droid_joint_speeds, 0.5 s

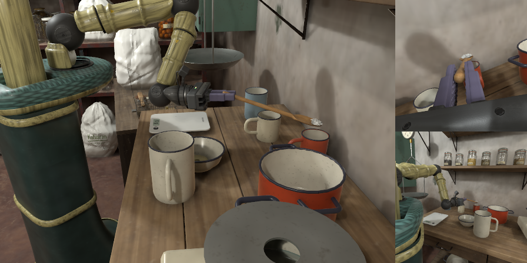R joints 37 75 -35 131 16 -105 40, 273 -498 189, 44 -90 6, -90 -44 -3, 12. Torso joints 766. Camera -470 -1008 508, 68 59 -44, 65 -76 -2

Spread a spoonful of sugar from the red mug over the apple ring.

[0.02, 0.06, 0.05, -0.02, 0.10, -0.12, 0.01, 0.98, 0.000]
